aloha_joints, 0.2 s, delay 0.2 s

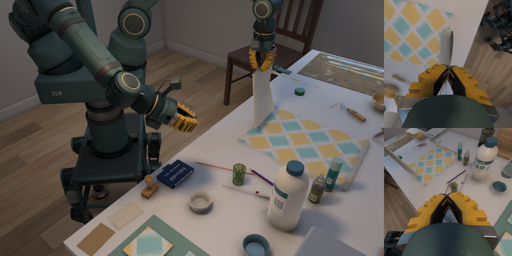R joints -35 67 -1 74 59 37 72, 536 334 233, -7 81 -58, 100 9 0, 0. L joints 88 10 27 111 -20 42 89, 246 599 238, 2 2 -100, -67 -74 -3, 0. Torso joints 96. Camera 1222 278 731, -80 7 -60, 9 100 -1
[1.530, 0.176, 0.474, 1.933, -0.353, 0.736, 1.553, 0.00, -0.604, 1.165, -0.018, 1.292, 1.035, 0.651, 1.257, 0.00, 0.096]

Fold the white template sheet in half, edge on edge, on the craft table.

[1.414, 0.169, 0.417, 1.962, -0.290, 0.771, 2.049, 0.01, -0.604, 1.165, -0.018, 1.293, 1.035, 0.651, 1.257, 0.00, 0.096]
